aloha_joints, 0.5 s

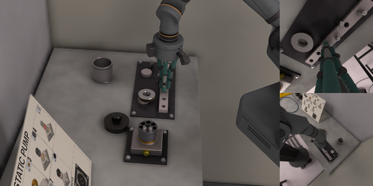R joints 15 -55 42 109 -9 33 -19, 490 194 895, 0 0 -100, 78 -63 0, 10. Torso joints 811. Camera -591 926 1880, 68 -40 -62, -49 -87 3
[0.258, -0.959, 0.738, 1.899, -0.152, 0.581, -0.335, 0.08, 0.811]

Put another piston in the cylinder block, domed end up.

[0.233, -0.975, 0.637, 1.928, -0.177, 0.664, -0.323, 0.05, 0.811]
